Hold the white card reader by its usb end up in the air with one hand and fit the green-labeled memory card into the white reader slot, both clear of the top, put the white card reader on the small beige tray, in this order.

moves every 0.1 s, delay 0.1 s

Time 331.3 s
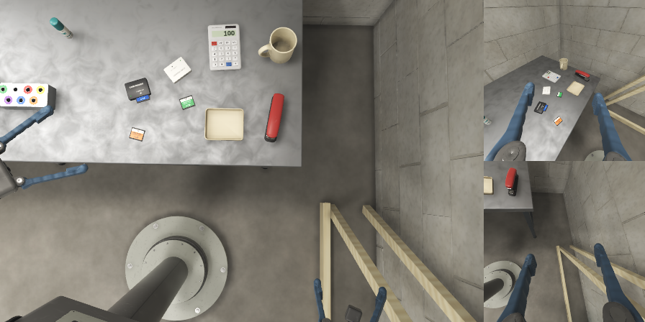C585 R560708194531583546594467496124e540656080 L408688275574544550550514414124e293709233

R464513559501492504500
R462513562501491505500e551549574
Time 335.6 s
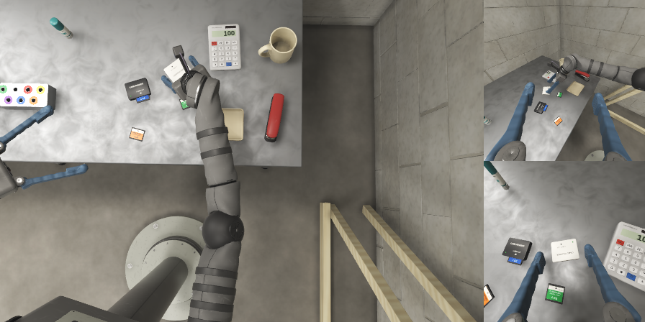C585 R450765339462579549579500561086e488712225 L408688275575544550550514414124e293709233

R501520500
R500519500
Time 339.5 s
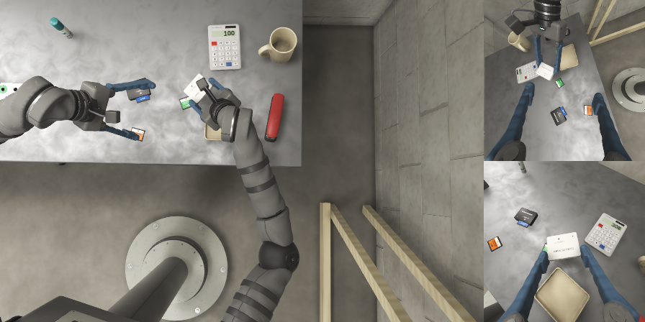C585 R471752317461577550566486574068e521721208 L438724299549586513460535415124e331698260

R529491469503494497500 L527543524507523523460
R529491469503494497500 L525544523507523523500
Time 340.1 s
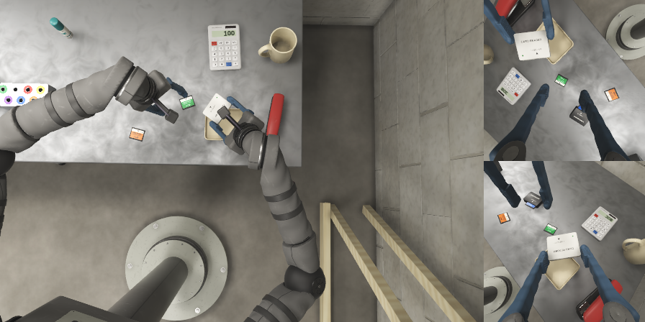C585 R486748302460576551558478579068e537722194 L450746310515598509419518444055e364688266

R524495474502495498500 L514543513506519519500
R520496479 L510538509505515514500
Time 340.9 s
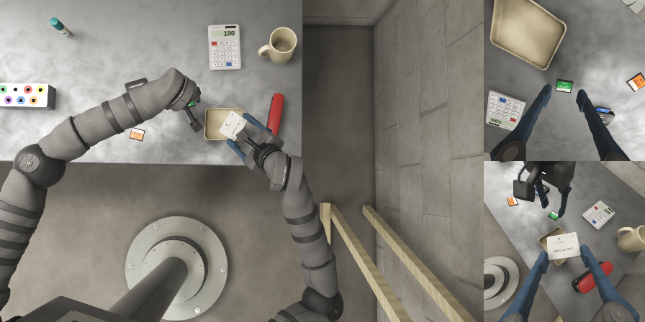C585 R497746290459576550552474581068e547720181 L455766315494599515406500466054e389693260

hold
hold
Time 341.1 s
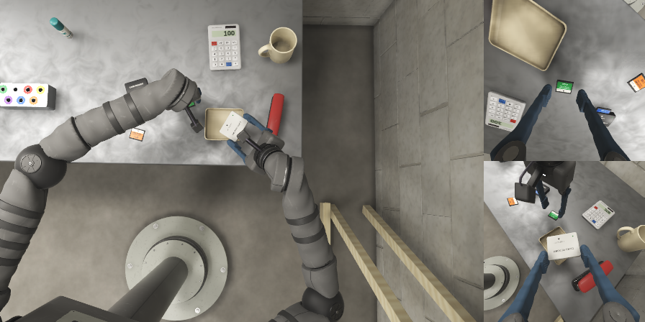C585 R497746290459576550552474581068e548720181 L456767315494599515406500466054e390694260

hold
L500506500
R500500500 L500512500499500500500
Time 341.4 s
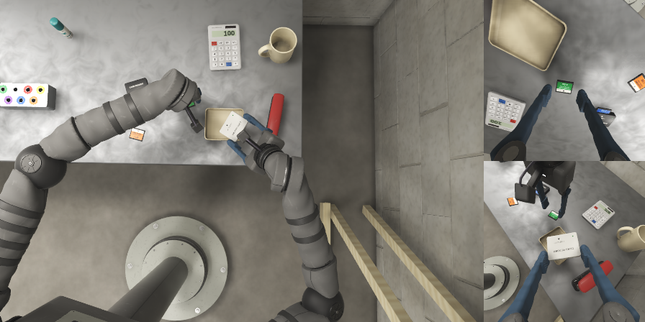C585 R497746290459576550552474581068e548720181 L456767315494599515406500466054e390694260

L500517500
L501519500
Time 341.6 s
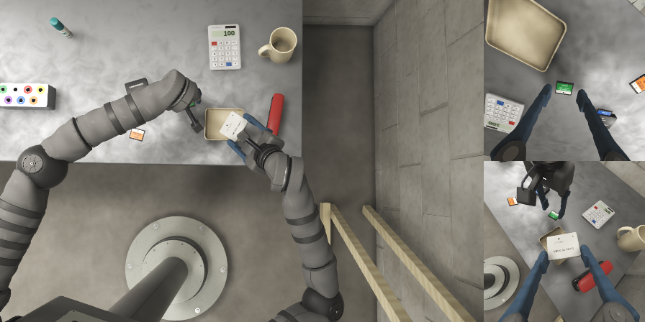C585 R497746290459576550552474581068e548720181 L456769315494599515406500466054e390695260

L500517500500500499500
L501515499
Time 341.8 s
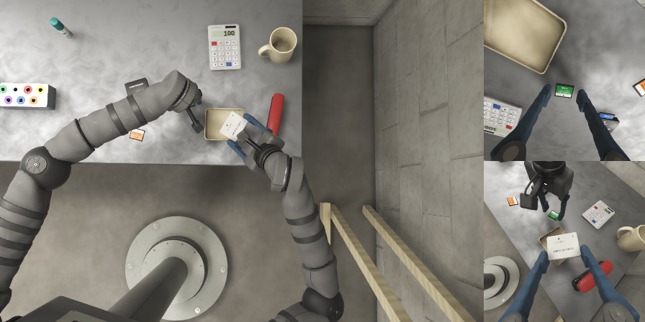C585 R497746290459576550552474581068e548720181 L456772315494599514406499466054e391696259

L500512500
L500509500
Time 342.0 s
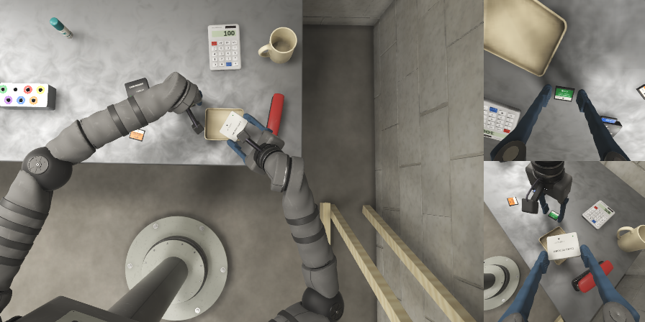C585 R497746290459576550552474581068e548720181 L456775315495599514406500466054e391698259

hold
L500504500
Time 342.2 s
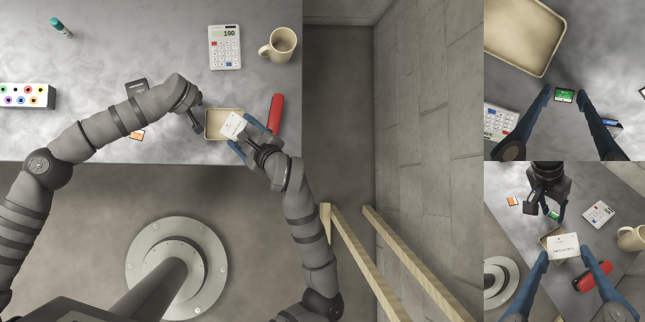C585 R497746290459576550552474581068e548720181 L456776315495599514406500466055e391699259

hold
L500504500500500500490
L500504500500500500490
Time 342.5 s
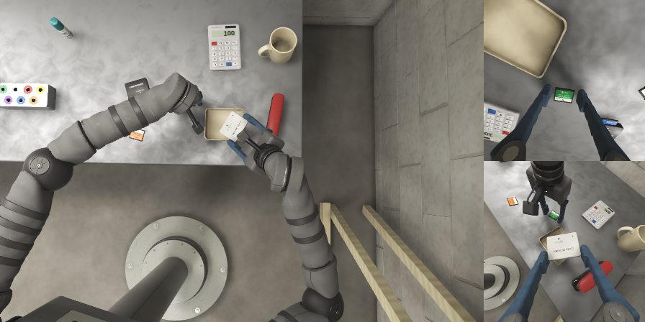C585 R497746290459576550552474581068e548720181 L456776315495599514406500466055e391699259

L500504500500500500490
L500504500500500500486
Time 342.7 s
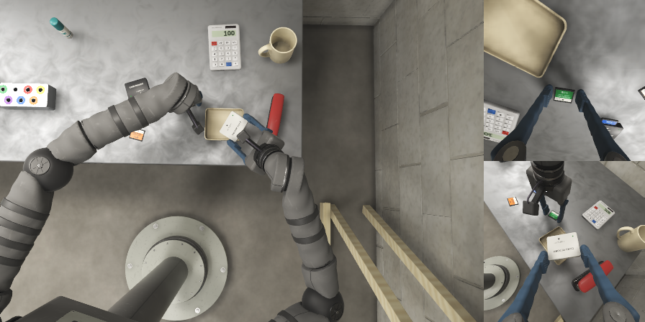C585 R497746290459576550552474581068e548720181 L456776315495599514406500466045e391699259

hold
hold
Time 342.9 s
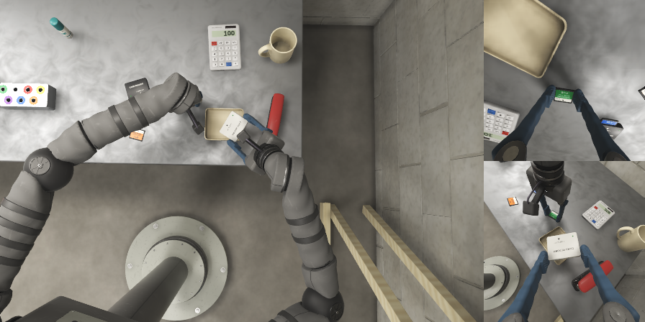C585 R497746290459576550552474581068e548720181 L456776315495599514406500466039e391699259

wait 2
L500499500500493499500
L500495500501486497500
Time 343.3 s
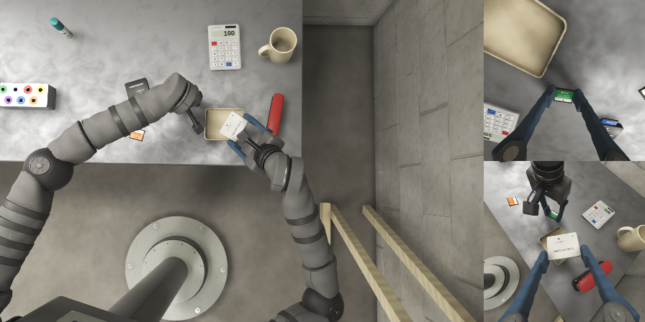C585 R497746290459576550552474581068e548720181 L456776315495599514406500466039e391699259

L501490500501477494500
L501486500501469493500
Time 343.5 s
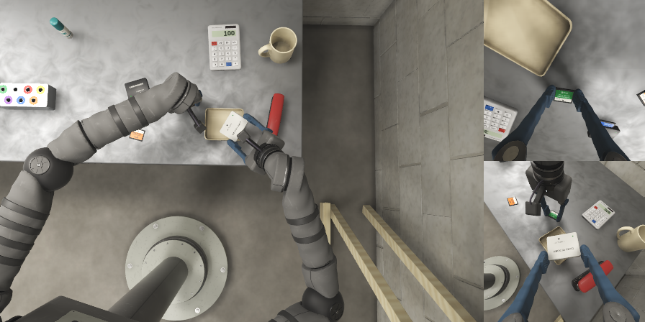C585 R497746290459576550552474581068e548720181 L456775315495599514410502457039e391699259

L501484500501463491500e489500504
L501483499500458490500e488501504
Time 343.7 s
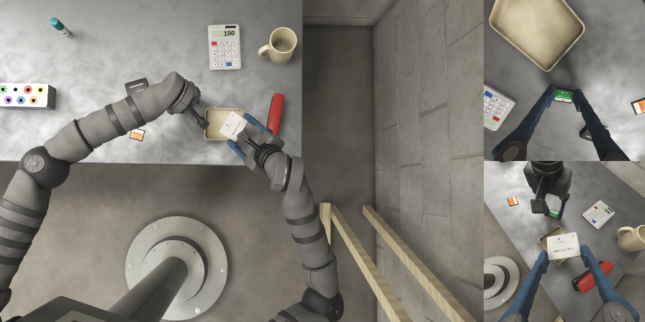C585 R497746290459576550552474581068e548720181 L456773315497599514416505446039e389698260

L502482498500456490500e487502504
L502482498500455490500
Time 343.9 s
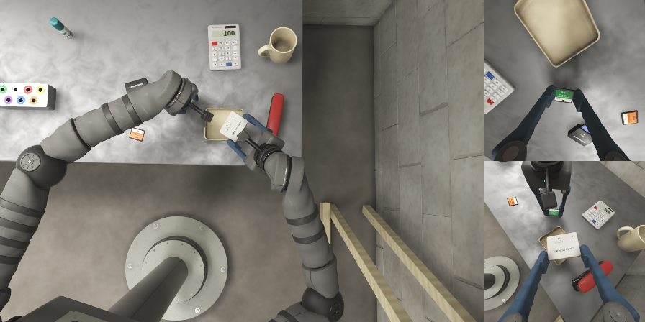C585 R497746290459576550552474581068e548720181 L456770315499599514436510424039e387698260

L503483498499454490500
L504483497499454489500
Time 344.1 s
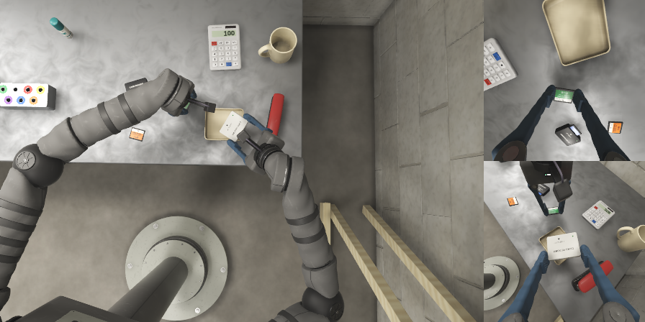C585 R497746290459576550552474581068e548720181 L457767315501599514458513410039e385698261

L505483497498454489500
L505483497497454490500
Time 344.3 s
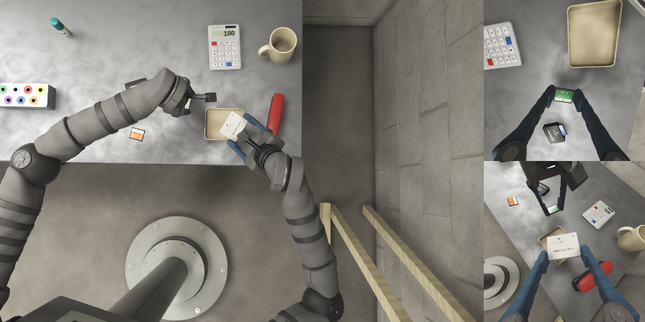C585 R497746290459576550552474581068e548720181 L457764314504599514484514402039e384698261

L506483496497455490500
L507483495496455490500e495498502
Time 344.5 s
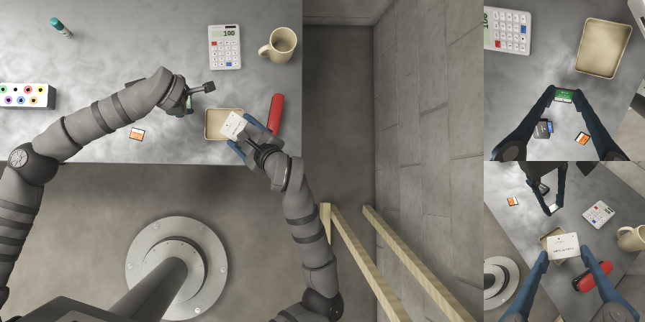C585 R497746290459576550552474581068e548720181 L458761314506599513511513401039e383699262

L508484494496455490500
L509485494495454489500e496497502
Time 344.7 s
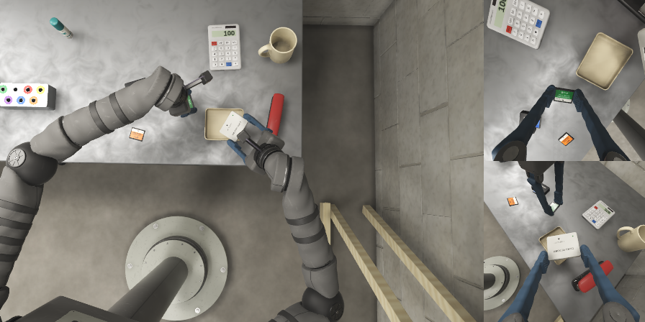C585 R497746290459576550552474581068e548720181 L459759313508599514530511405039e382698262

L509486494495454490500e496497501
L509486493495454490500e497499501
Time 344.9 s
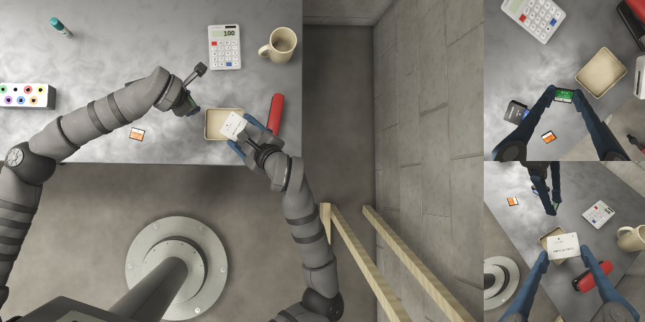C585 R497746290459576550552474581068e548720181 L461756312511599513560504420039e381698262

L510487493494455490500e498498501
L511488492493455489500e498499501
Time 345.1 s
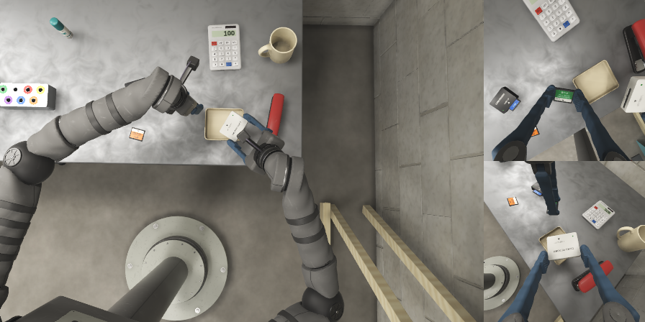C585 R497746290459576550552474581068e548720181 L462754311513598514579498438039e381698262

L512489492492455489500
L513490491492455489500e501501500
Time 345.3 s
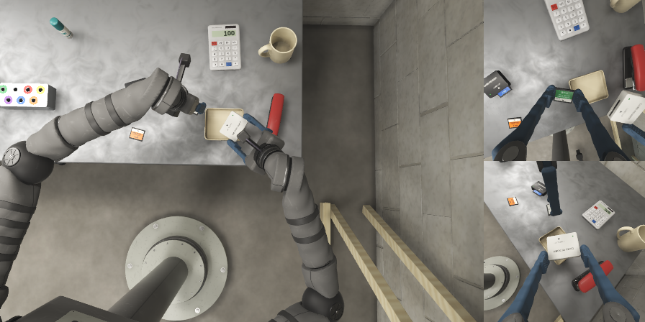C585 R497746290459576550552474581068e548720181 L464752310515598513591491460039e380697262

L514491490491455490500e502501499
L514492490491455490500e502501499
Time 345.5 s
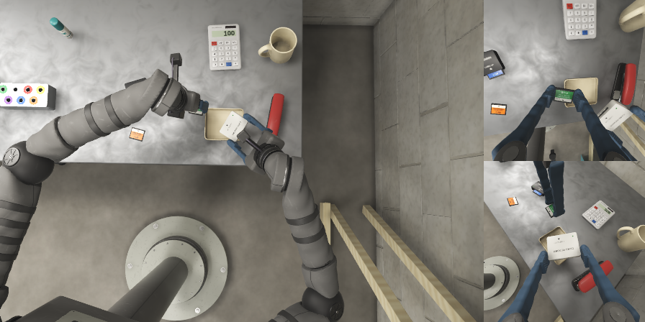C585 R497746290459576550552474581068e548720181 L466750308517598513597486479039e380698262

L514492490491455490500e502500500
L514494490490455490500e503502499
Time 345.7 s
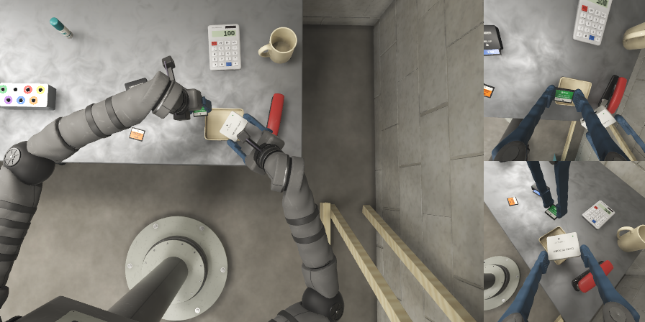C585 R497746290459576550552474581068e548720181 L469749306520597513597478512039e381698262

L514495490489455490500e503502499
L514496490489456490500e503503499
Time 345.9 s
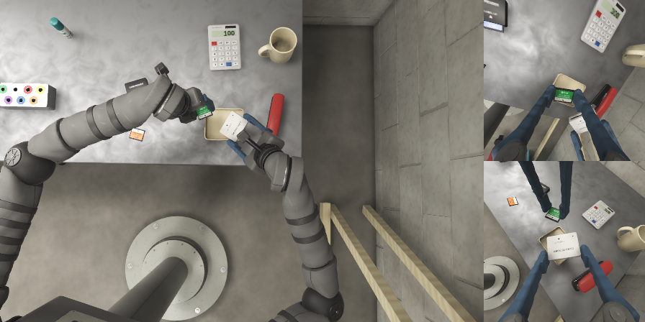C585 R497746290459576550552474581068e548720181 L471748305522597513589474537039e381698262

L514497491489459491500e504505498
L513497492490464492500e504504498
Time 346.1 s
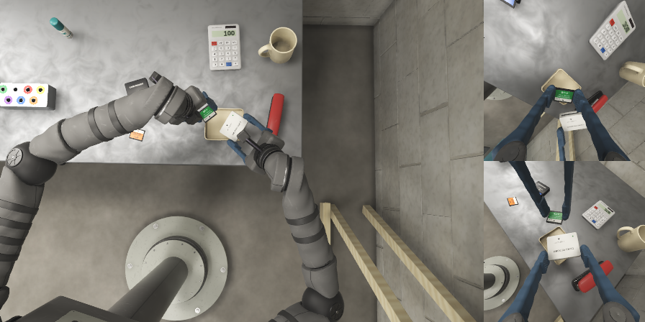C585 R497746290459576550552474581068e548720181 L473747304524596513579473555039e382698262

L511498493493474494500e504501499
L509499494496485496500e503498500
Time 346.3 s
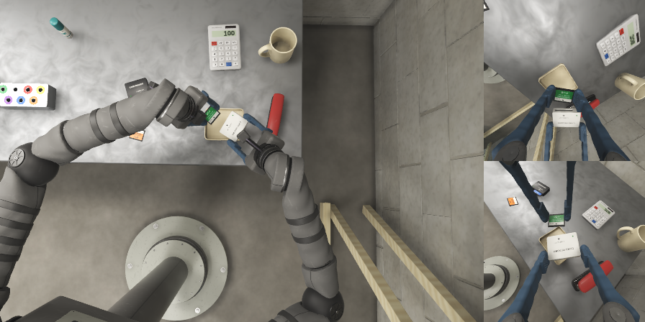C585 R497746290459576550552474581068e548720181 L475747302526596513560474575039e383699262

L507500495498493498500e503497500
L505500496
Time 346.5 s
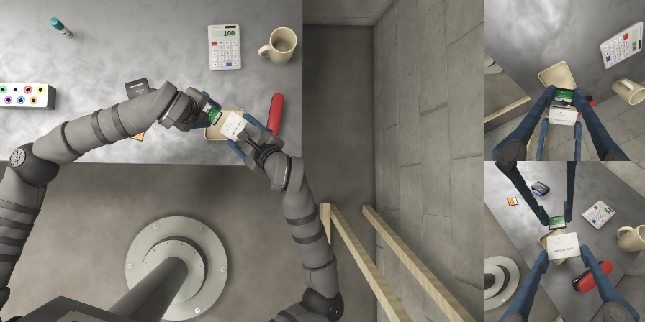C585 R497746290459576550552474581068e548720181 L477746301527595513553474581039e383699262

L504500498
hold
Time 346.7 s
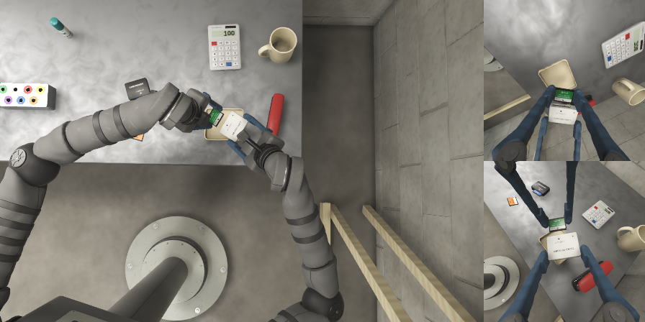C585 R497746290459576550552474581068e548720181 L478746300527595513552474581039e383699262

hold
hold
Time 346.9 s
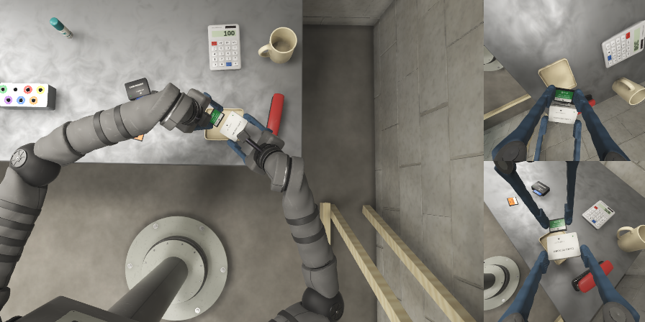C585 R497746290459576550552474581068e548720181 L478746300527595513552474581039e384698261

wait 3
L502500498500499500500
L505501496500499499500
L506501495
